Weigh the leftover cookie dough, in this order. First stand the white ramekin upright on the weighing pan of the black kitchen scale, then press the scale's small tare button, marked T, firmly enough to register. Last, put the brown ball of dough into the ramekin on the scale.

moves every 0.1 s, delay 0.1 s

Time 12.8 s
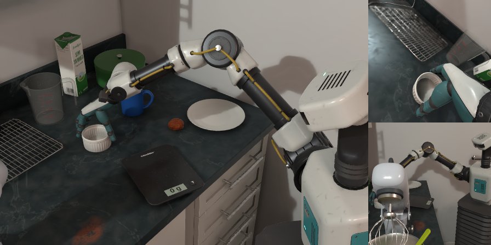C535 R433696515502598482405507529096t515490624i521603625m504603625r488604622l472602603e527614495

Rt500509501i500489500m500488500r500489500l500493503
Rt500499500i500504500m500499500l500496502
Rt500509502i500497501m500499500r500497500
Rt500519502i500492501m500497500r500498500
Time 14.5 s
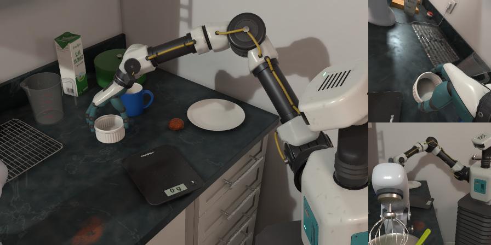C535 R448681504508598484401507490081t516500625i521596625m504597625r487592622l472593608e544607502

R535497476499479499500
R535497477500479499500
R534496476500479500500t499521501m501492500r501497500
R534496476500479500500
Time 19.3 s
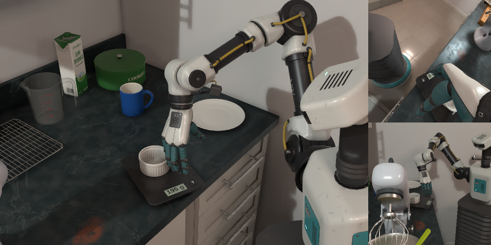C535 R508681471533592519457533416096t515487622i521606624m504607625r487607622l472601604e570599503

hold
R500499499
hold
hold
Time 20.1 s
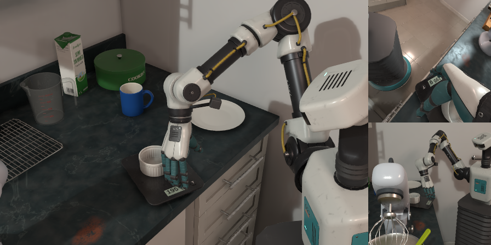C535 R507686466532593518460530413096t515487623i521606624m504607625r487607622l472605602e565595498

hold
hold
hold
hold
Rt518511503i501506497m500503500
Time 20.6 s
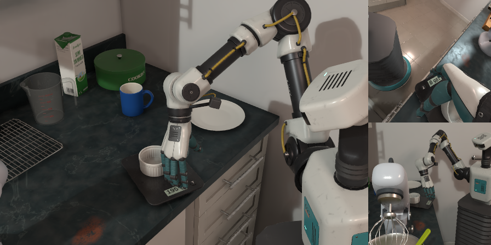C535 R507686466532593518460530413096t515487623i521606624m504607625r487607622l472605602e565595497

Rt549538497i503518491m500515497r499507498l499501499
Rt559569479i505531480m500527492r498521491l497503498
Rt536587459i505531477m500534484r497526486l493511492
Rt494581455i503518484m500527484r496527481l489519483
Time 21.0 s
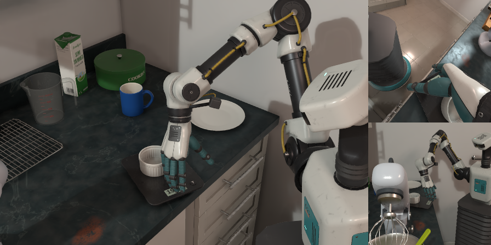C535 R507686466532593518460530413077t573537613i525630611m504628620r486622616l470605602e565595497

Rl492514487
Rt485518491i500503496m501508492r499506495
Rt497499503i497491509m500497503r500498502l498503497
Rt496486510i491462525m499456520r501476516l499495503
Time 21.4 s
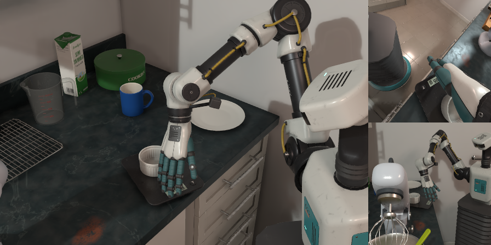C535 R507686466532593518460530413030t561600576i526642599m504650605r483642601l462619590e565595497

Rt487473512i491429528m500409505r504426513l505460515
Rt475462506i495421514m502406466r506406477l514426498
Rt468460495i499447501m503443453r506430449l515432469
Rt477470493i500477497r503474454l504461460
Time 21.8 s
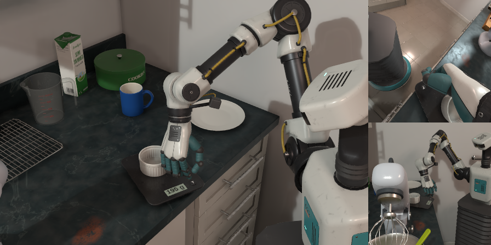C535 R507686466532593518460530413000t542569588i516564628m505550597r488551601l473560598e565595497

Rt487484494l505491475
Rt494493498i500497499m500499494r500500494l503499490
R501500498t496497498i500498500m500500495l502500495
R501509499i501496499
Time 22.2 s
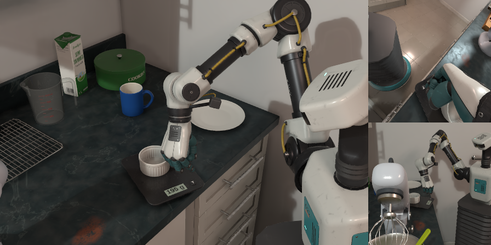C535 R507686466532593518460530413000t523546581i517551625m506543577r490540567l477538562e565595497

R502519499t499499499
R502524500
R502523500500500500500
R502518499
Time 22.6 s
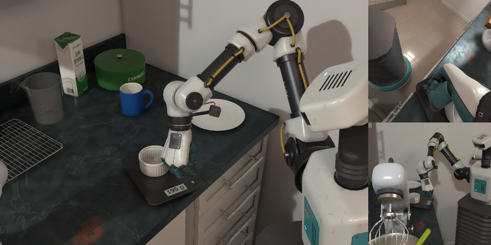C535 R507694466532593518460530413000t521544580i517548625m506544574r490540566l478539560e563600503

R501512497
R500505497
R500500498
R501490499501499498500
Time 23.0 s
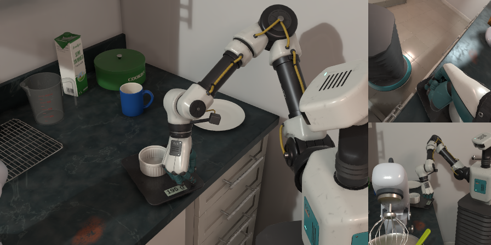C535 R507698466532593518460530413000t521544580i518546624m506544574r490540566l478539560e561604507

R500479502501497496500i499503501
R495466510500496495500
R492459522499495496500i500501500
R491464537497493497500i500499500
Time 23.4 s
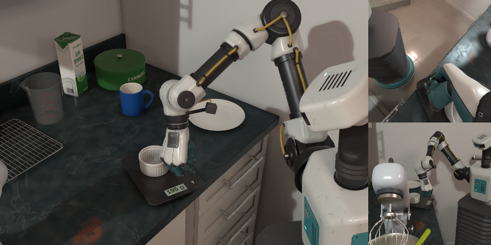C535 R506690469536591520465533412000t521544580i517549625m506544574r490540566l478539560e560597499

R493476547496490498500
R495485550495489499500
R497489549495489500500
R499490546495489501500
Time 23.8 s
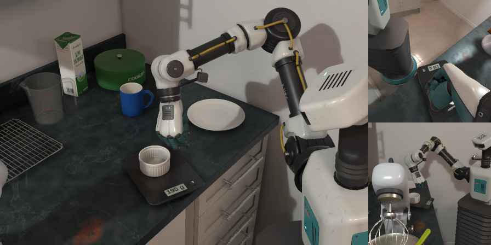C535 R503681486535592518477527407000t521544580i517548624m506544574r490540566l478539560e565608511

R500492545495489502500
R501493544495489503500
R501495544495490503500
R500497544495490504500
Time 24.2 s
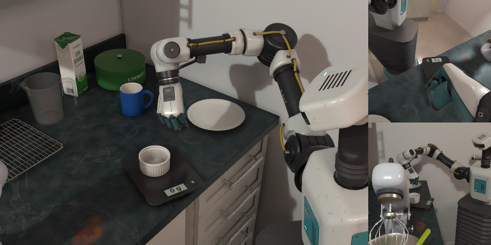C535 R503678504529594515489519402000t521544580i517548624m506544574r490540566l478538560e567623521

R499500544495491505500
R497502544495491506500
R495503545495491507500
R492506543496491507500
